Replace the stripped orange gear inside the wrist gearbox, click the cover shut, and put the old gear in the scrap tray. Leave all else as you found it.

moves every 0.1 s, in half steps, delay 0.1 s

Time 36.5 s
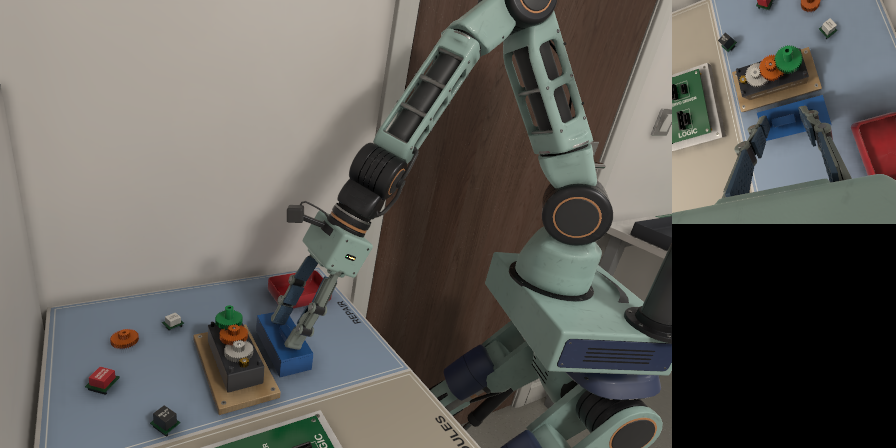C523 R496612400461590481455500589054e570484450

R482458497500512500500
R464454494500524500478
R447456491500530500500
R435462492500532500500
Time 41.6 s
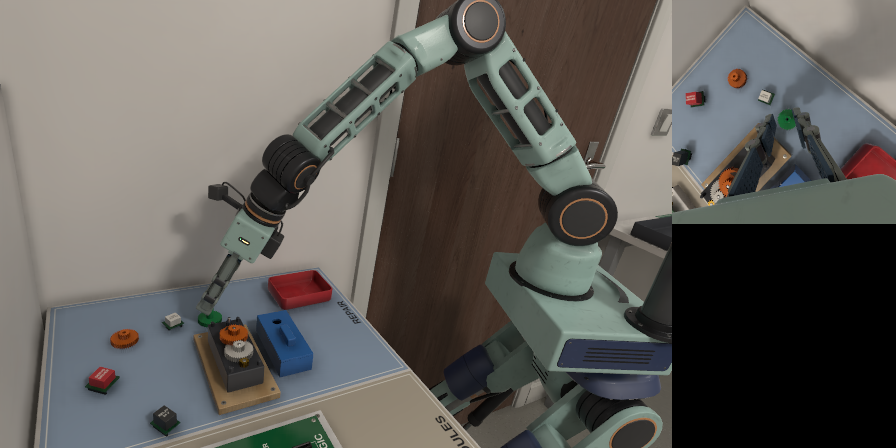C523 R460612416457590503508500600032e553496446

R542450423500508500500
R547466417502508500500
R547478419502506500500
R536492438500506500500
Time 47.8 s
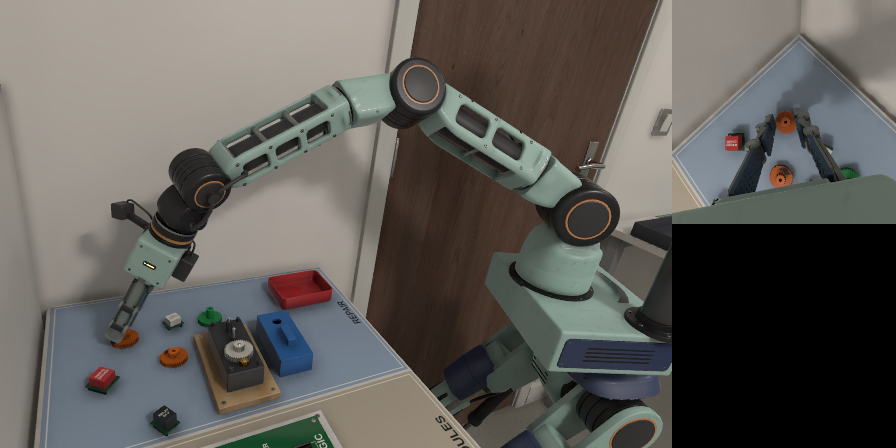C523 R430617398456590500500500600032e532523437

hold
hold
R500502500500500500468
hold
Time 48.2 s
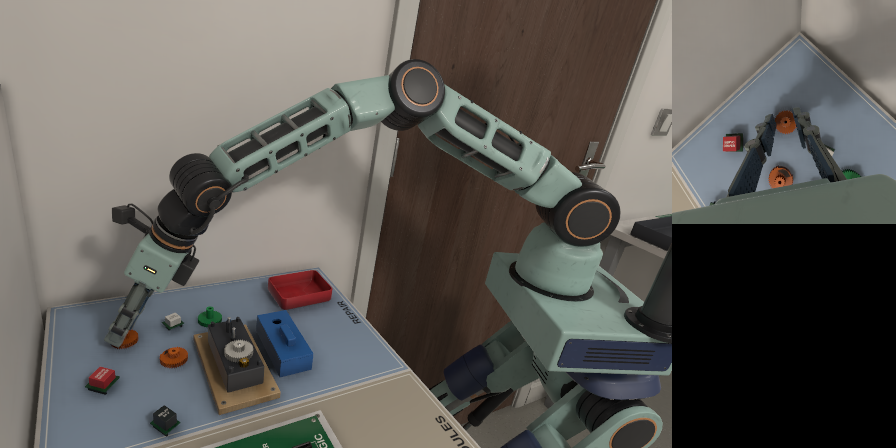C523 R430618398456590500500500600032e532523437

hold
hold
hold
hold
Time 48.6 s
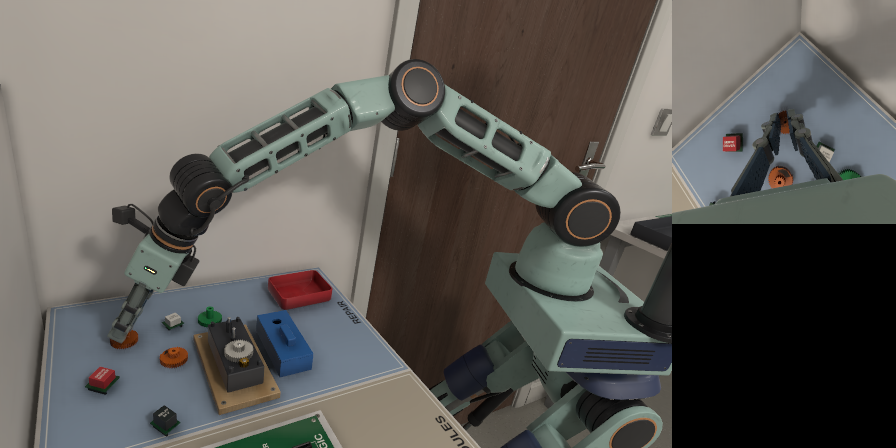C523 R430618398456590500500500600014e532523437

hold
hold
R504486500
R514468499500502500500
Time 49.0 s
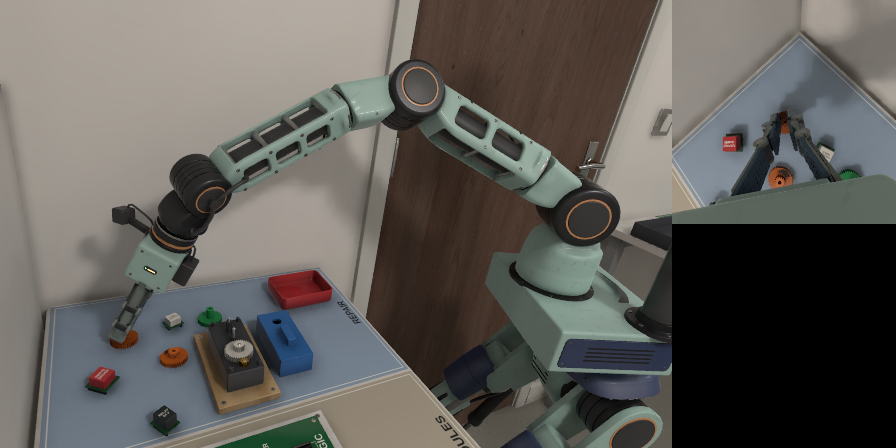C523 R430618398456590500500500600014e532523437

R538448494500506500500
R563442486500508500500
R583444483500510500500
R593450483500510498500
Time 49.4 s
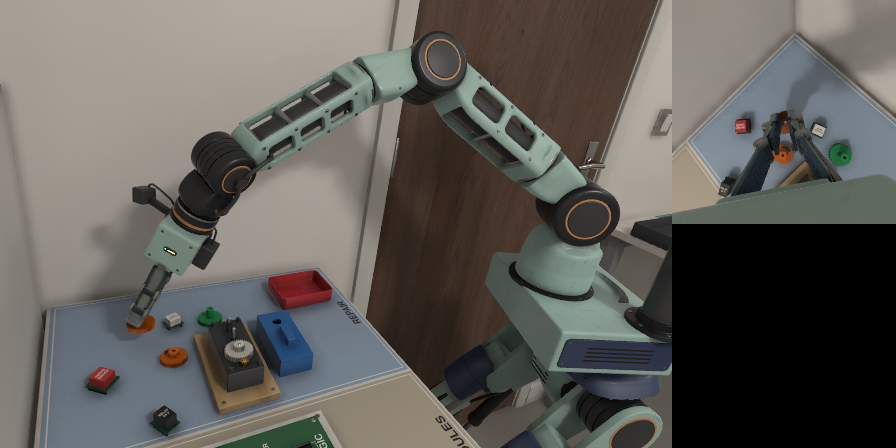C523 R440607396455589502505500600014e538513438

R597460482500510498500
R599466482500510498500
R599476482500510496500
R593486483500510496500
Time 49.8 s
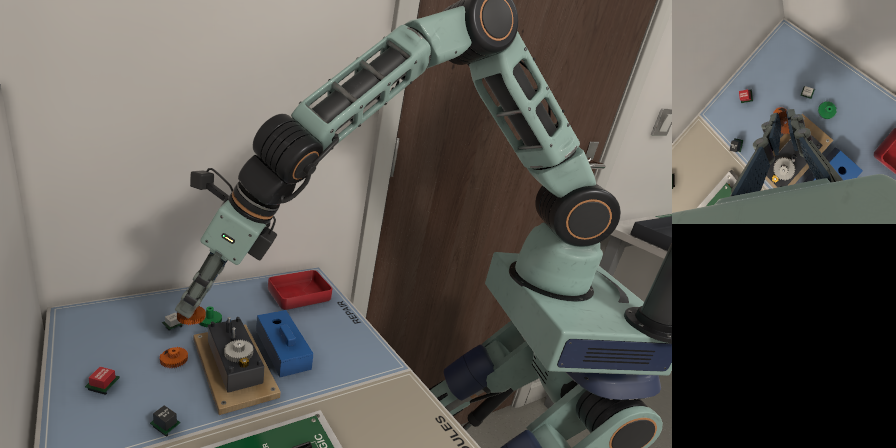C523 R461599393455589505512501599014e553496436

R571500486502508498500
R545508489502504498500
R522508495500502498500
hold
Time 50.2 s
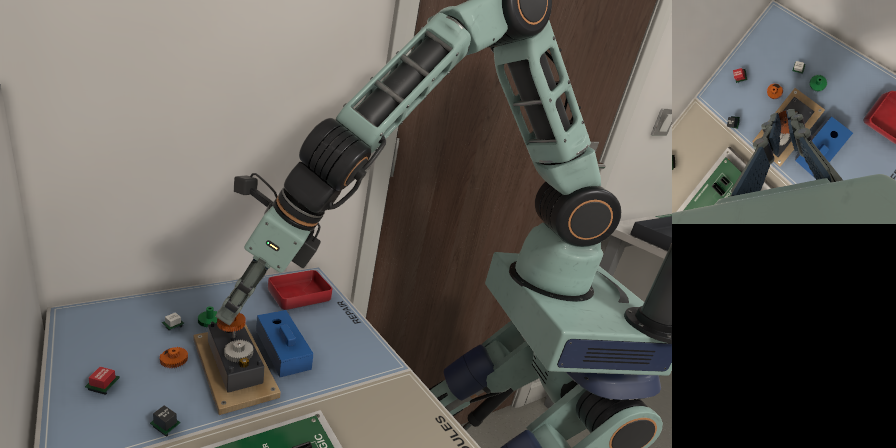C523 R474599390456589508516500599014e562488433

R502500500
hold
hold
R500502500
R500506500
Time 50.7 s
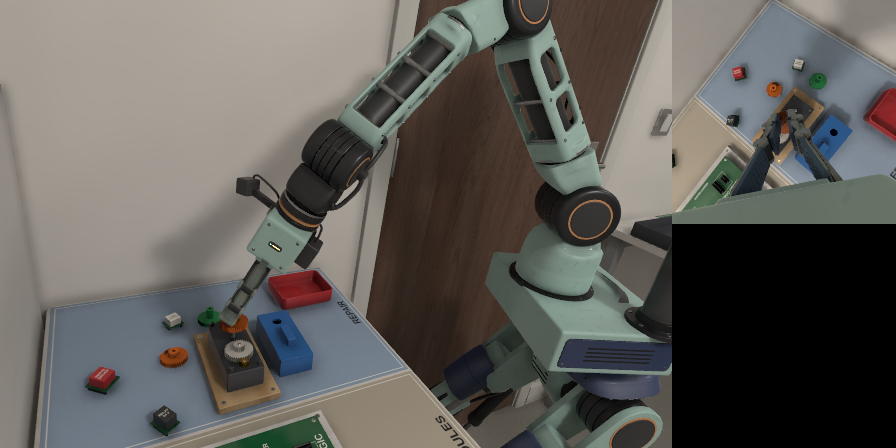C523 R475599390456590507517500599014e562488433

R502508500
R502506500
R500506500
R498510500
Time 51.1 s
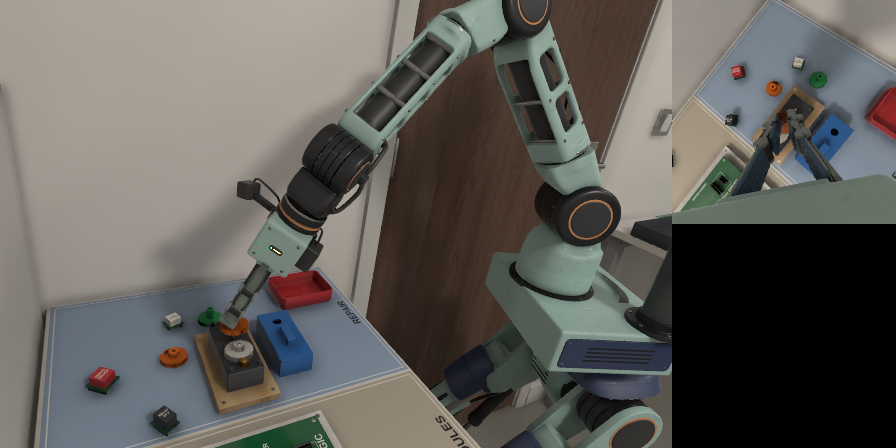C523 R476600390456589507517500599014e562488432

R500510500
R500510500
R500510500
R500510498
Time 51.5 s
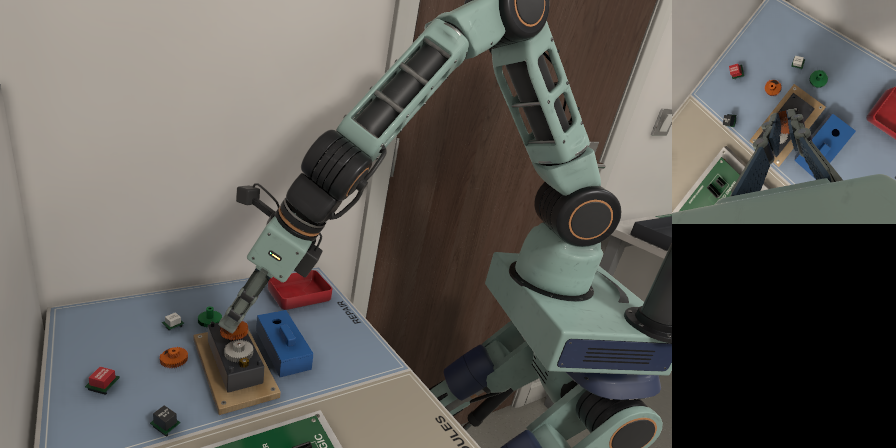C523 R475603390456589507517500599014e561489432

R500510498
R500508500
R500504500
hold
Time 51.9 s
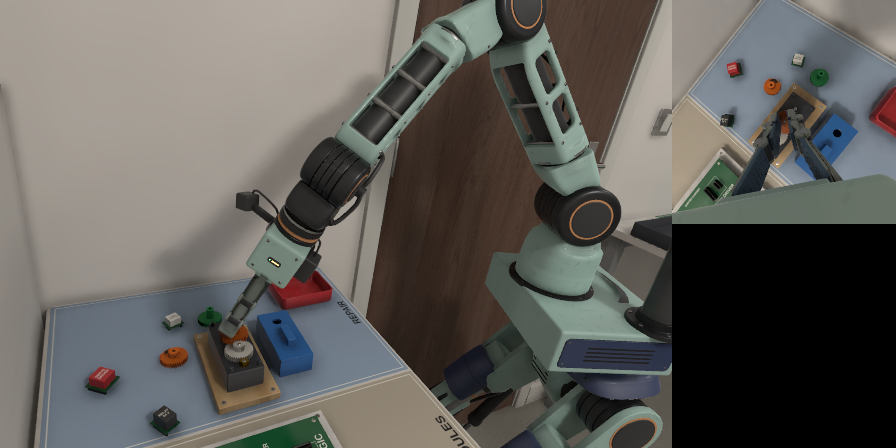C523 R475605390456590508517500599014e560490431

R500500500
hold
R500500500500500500518
hold
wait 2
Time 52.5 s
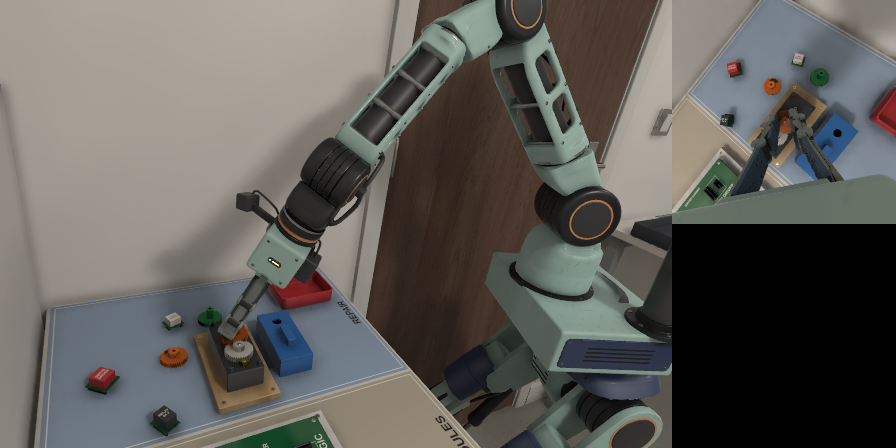C523 R475605390456589507517500599019e560490431

R500498500
R500484500
R496470506
R482470527500498500500
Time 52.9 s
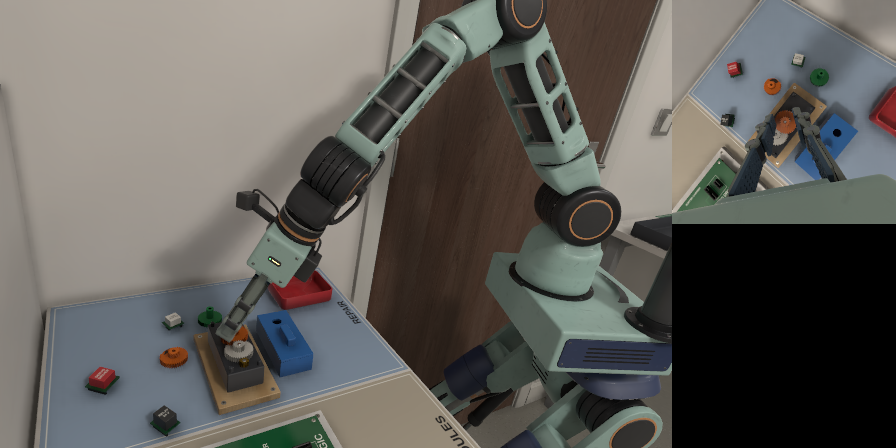C523 R475603390456590507517500599032e560489432

R467482550500496498500
R454498573500494498500
R451514583500492500500
R455536583500492500500
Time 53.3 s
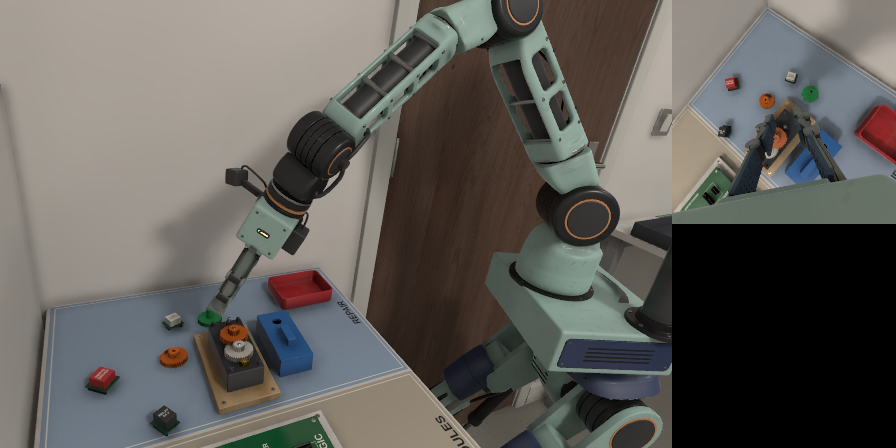C523 R469599400457590506514500599032e560489438

R462548572498492500500
R475548550500494500500
R488538527
R496520508
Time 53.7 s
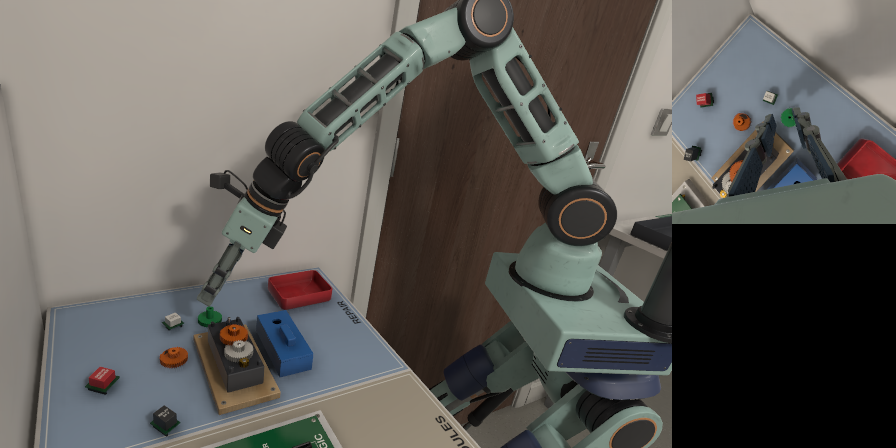C523 R461607415457590504509500600032e554495447

hold
R500500500500500500500
hold
hold
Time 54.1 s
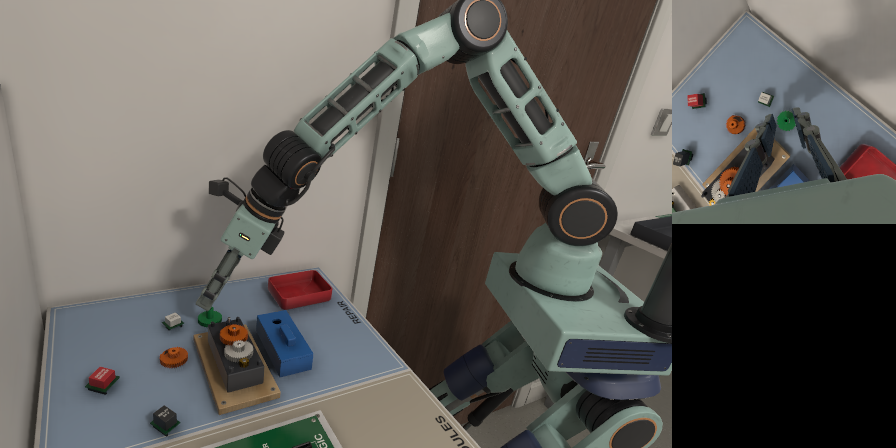C523 R460611417457590504508500600032e553496447

R500518500
R500536500
R500536500
R500522502
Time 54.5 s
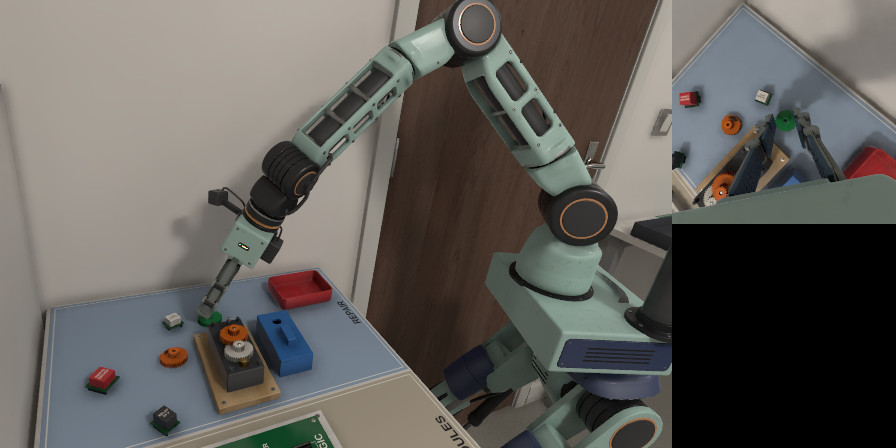C523 R460616417457590504508500600032e551498446

R502510500
hold
hold
R500500500500500500468
hold
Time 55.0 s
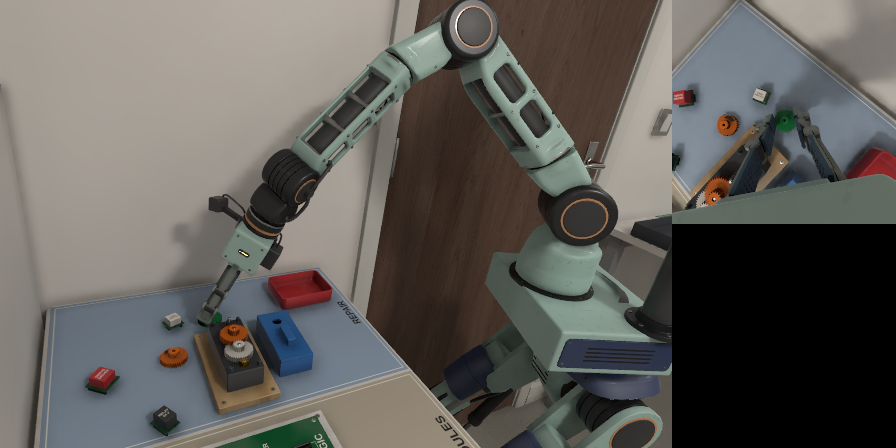C523 R460618417457590504508500600032e550499445

hold
hold
hold
hold
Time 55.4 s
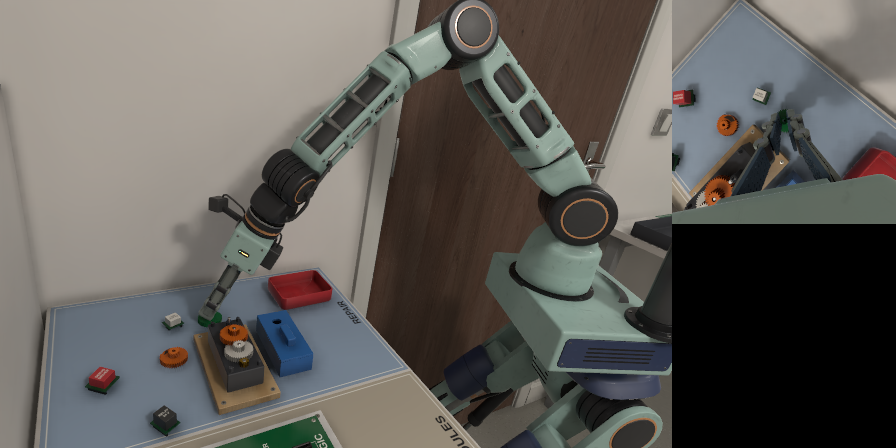C523 R460618417457590504508500600012e550499445

hold
hold
R500486500500498500500
R502468498500496500500
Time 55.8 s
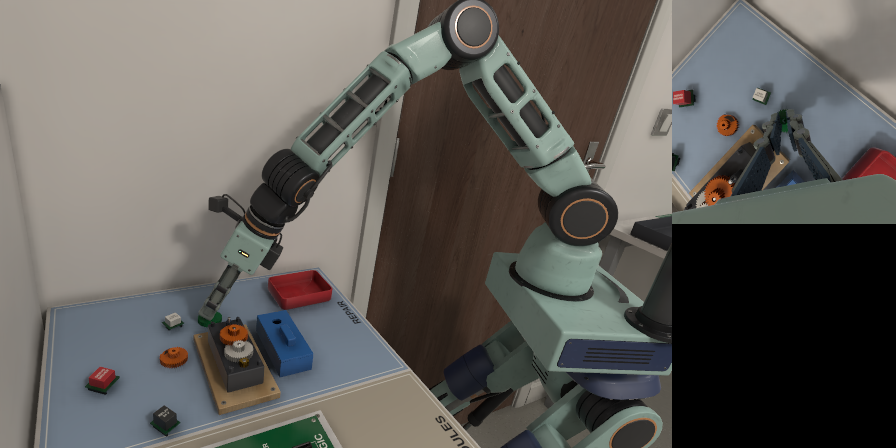C523 R460618417457590504508500600011e550499445

R507444488500494500500
R513430475500492500500
R524428459500490500500
R533438444500488498500
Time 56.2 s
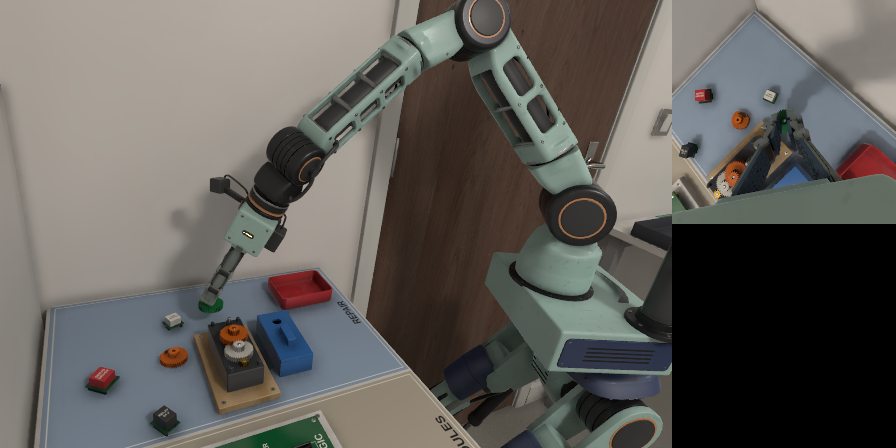C523 R461607414456590502504500600011e555494448

R540456434500488498500
R542478435500490500500
R533500450500494500500
R520512469500496500500
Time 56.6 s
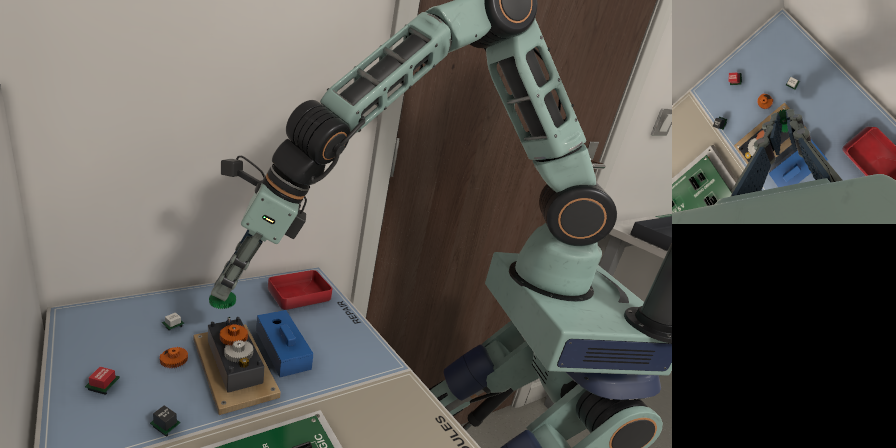C523 R470597401456590498495500600011e562488444

R509512487
hold
hold
hold
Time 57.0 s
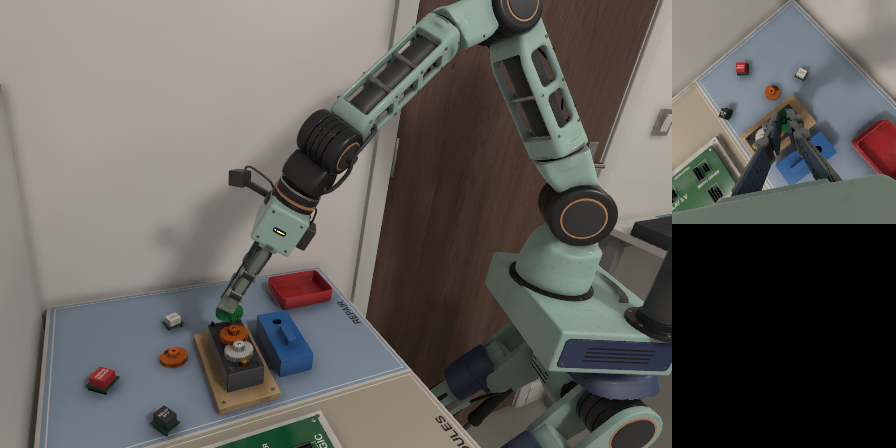C523 R473599397456590498494500600011e563488442

hold
R500504498
R498508498
R498508498
R500506500
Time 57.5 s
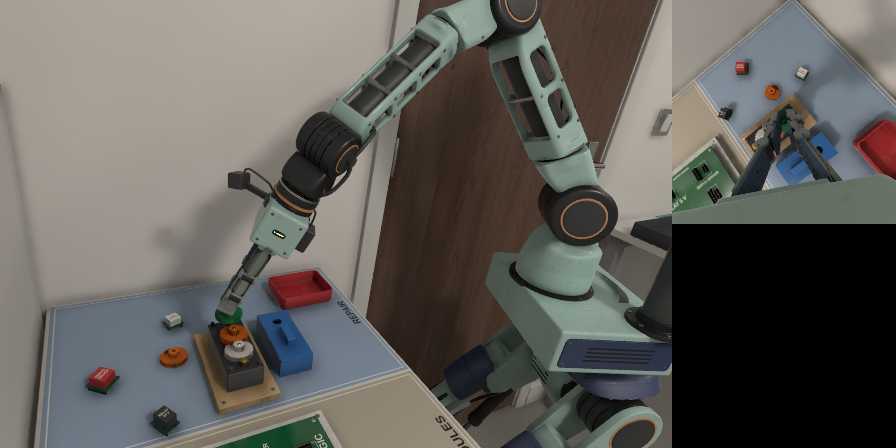C523 R473600397456590498494500600011e562488442

R502508500
R500510500
R500510500
R500508500
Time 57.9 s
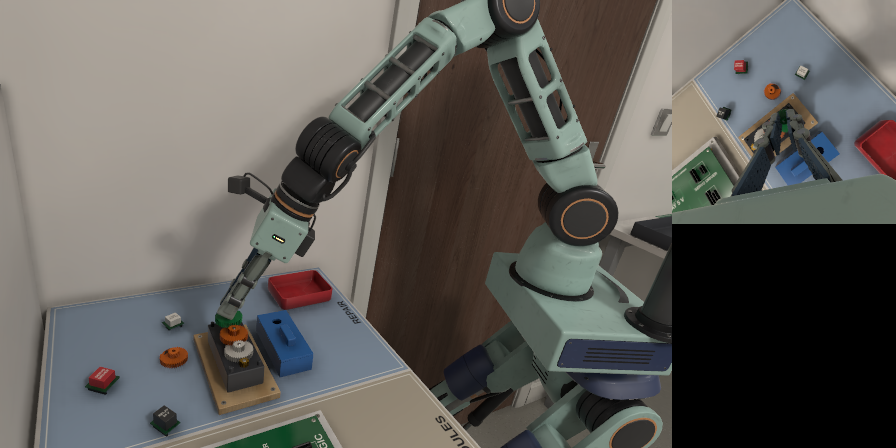C523 R473601397456590497494500600011e561489442

hold
hold
R500502500500500498520
hold
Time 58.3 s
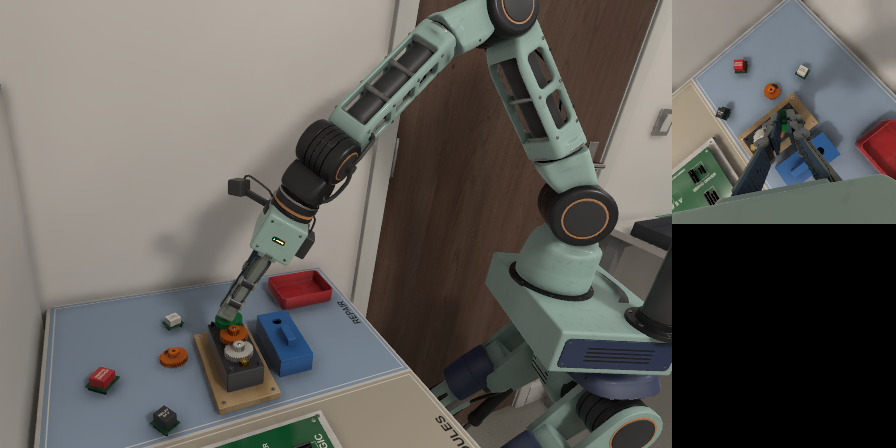C523 R473602397456590497494500600012e561489441

hold
hold
R500496500
R500484500
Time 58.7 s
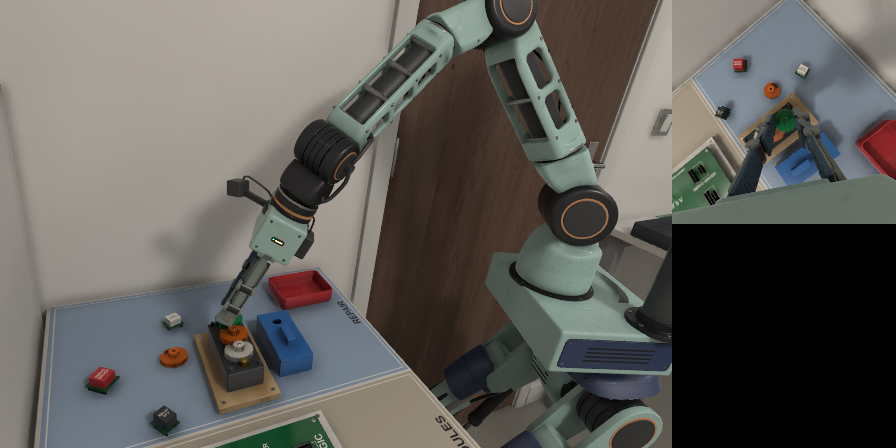C523 R473602397457590497494500600032e560489442

R502470502500498502500
R512468501500492500500
R528476502500484498522
R549494507500474498500
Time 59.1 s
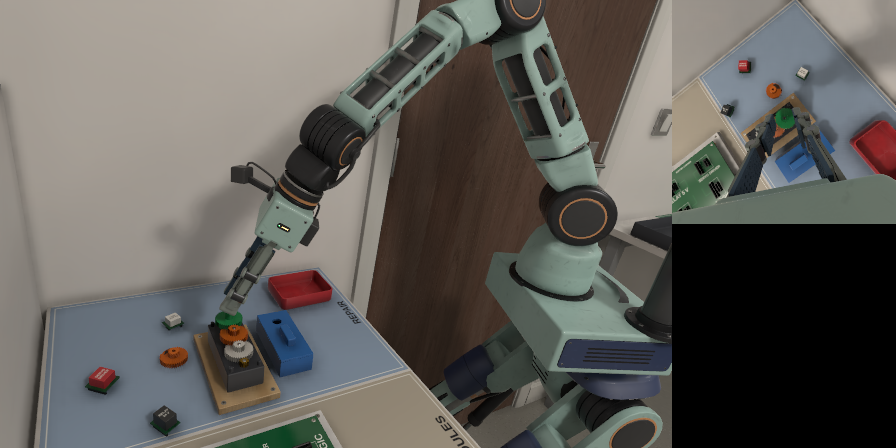C523 R475597397457590496489500599032e564487443

R567514510500468500500
R573528510500466498500
R569532508500466498500
R552530507498472498500
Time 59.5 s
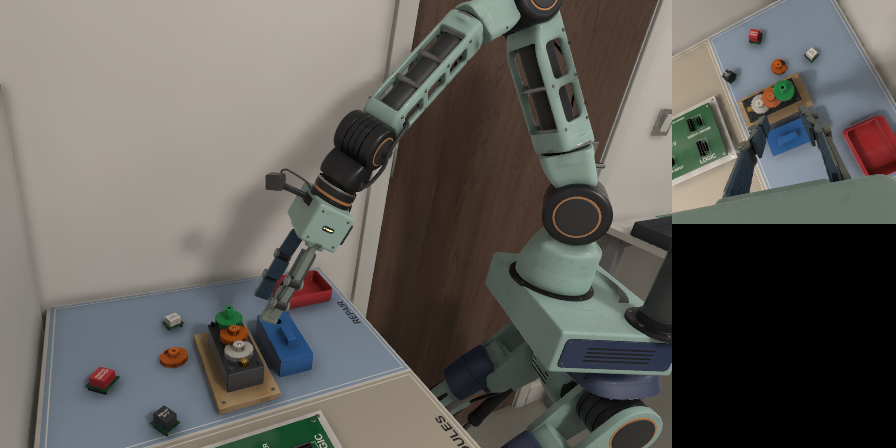C523 R489600399460590486466499594054e572483449

R536522504500480498500
R518514501500490498500
hold
hold
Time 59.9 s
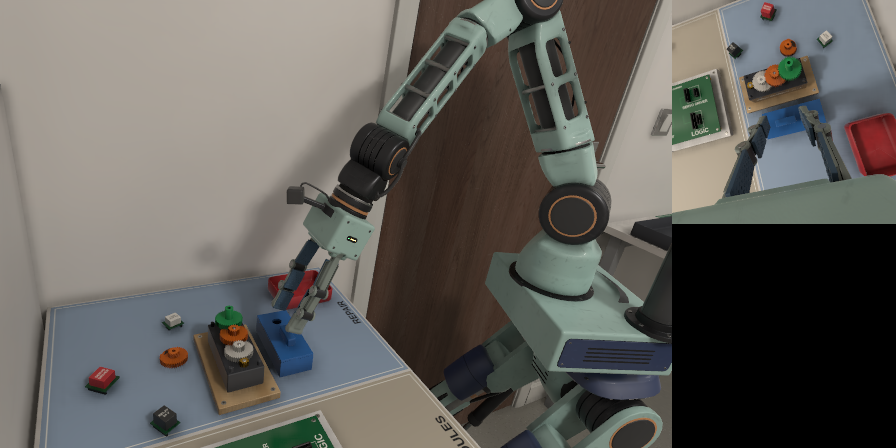C523 R495604400462591481455500589054e574483454

hold
R500520500
R500538498500498500500
R502538496
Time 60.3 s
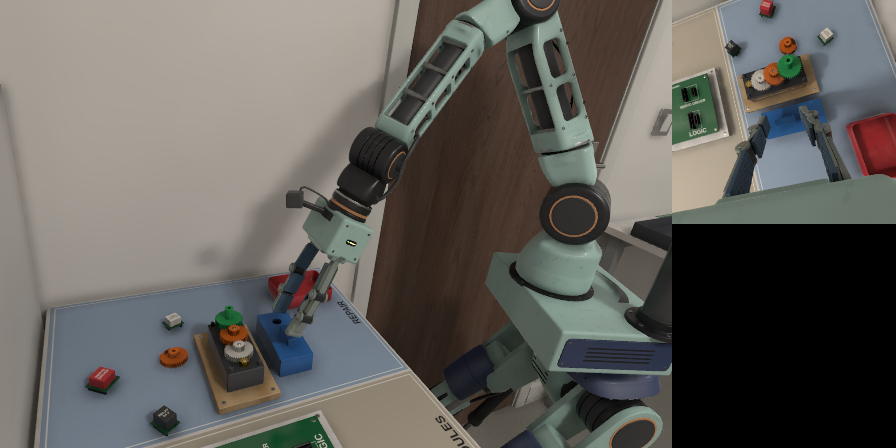C523 R495607400462591481455500589054e573483453

R502524500
R500510500
hold
hold
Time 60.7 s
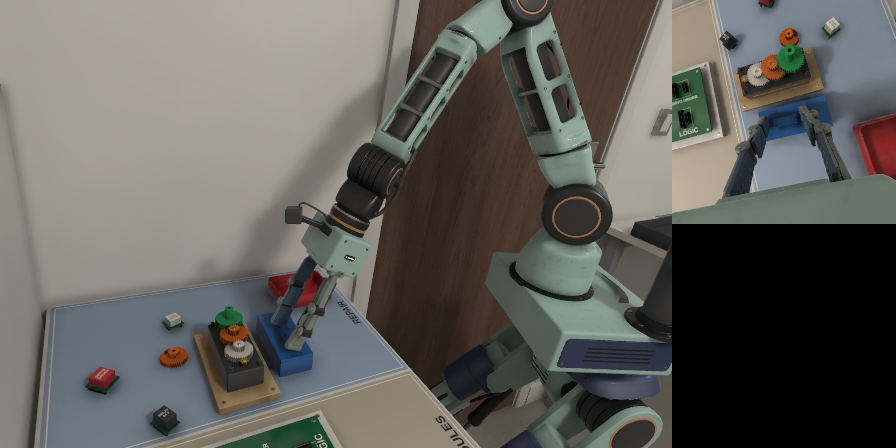C523 R495612400463591480454500589054e569485451

R500500502500500500460
R500500500500500500460
R500500500500500500460
R500500500500500500460
R500500500500500500490
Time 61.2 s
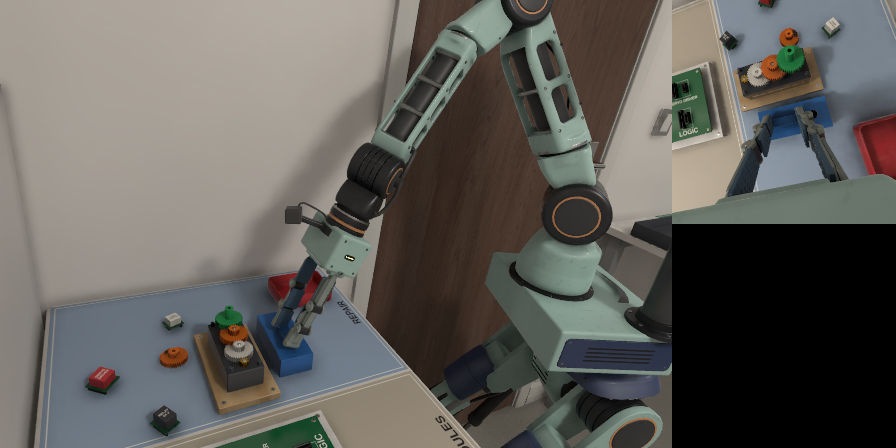C523 R495612400463591480454500589039e569485451

R500500500500500500490
R500500500500500500490
hold
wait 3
R500482500
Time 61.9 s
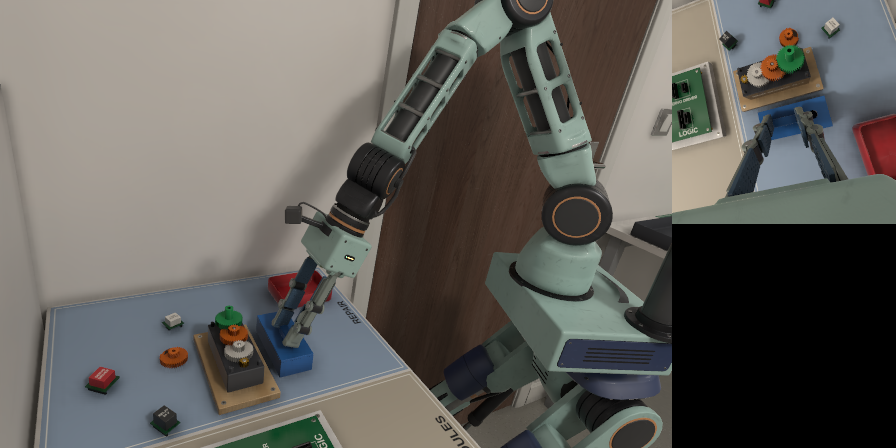C523 R495612400462591480454500589039e569485451

R498460498
R492434494e533488520
R485414489
R471406478
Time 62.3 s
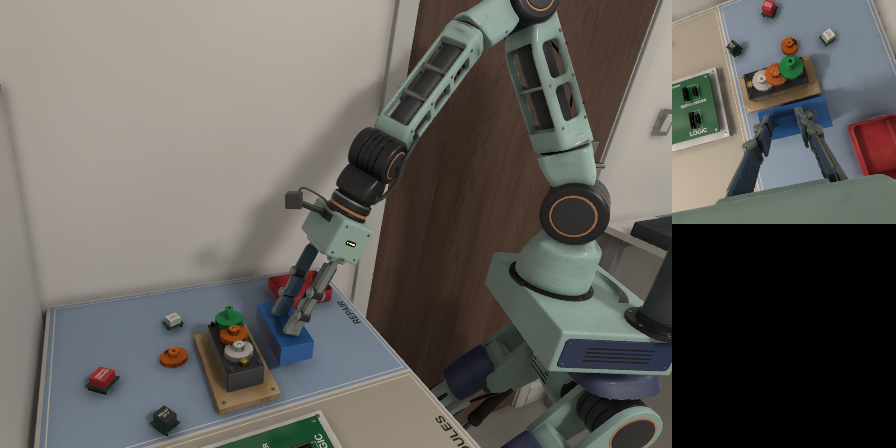C523 R495604399462591481454500589039e574483454

R456416467500498500500
R441446455
R435476450
R448514461
